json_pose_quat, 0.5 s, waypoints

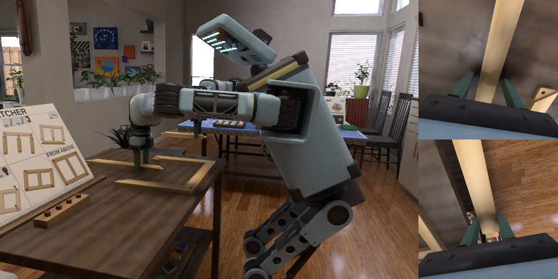R 399 -290 904, 1 0 -100, -14 -99 0, 37. L 574 49 839, 2 0 -100, -15 -99 0, 62. Base. Camera 192 1168 1201, 10 -97 -21, -99 -11 3
{"right": {"position": [0.399, -0.290, 0.904], "rotation": [0.002, 0.998, -0.069, 0.005], "gripper": 0.037}, "left": {"position": [0.574, 0.049, 0.839], "rotation": [0.002, -0.997, 0.074, -0.008], "gripper": 0.062}, "base": [0.000, 0.000, 0.000]}

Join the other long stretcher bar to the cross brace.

{"right": {"gripper": 0.000}, "left": {"gripper": 0.028}}
